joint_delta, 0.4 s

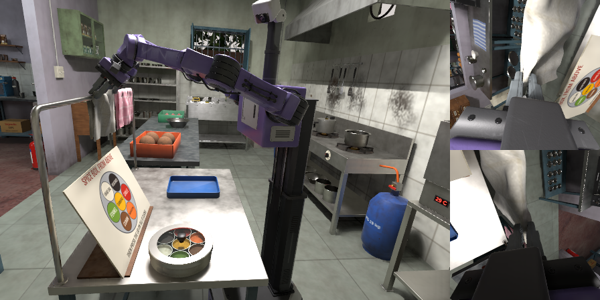R joints 116 13 79 50 -58 -98 -15, 708 -126 497, 48 -8 -88, 86 -14 48, 11. L joints 113 14 81 55 -71 -76 -33, 736 65 494, 65 -11 -75, -74 12 -66, 12. Torso joints 843. Base. Camera 534 1031 573, -27 -92 -28, -96 26 6

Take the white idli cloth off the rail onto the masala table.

R497502514501495488505492 L496506516509491488507494 B500500500
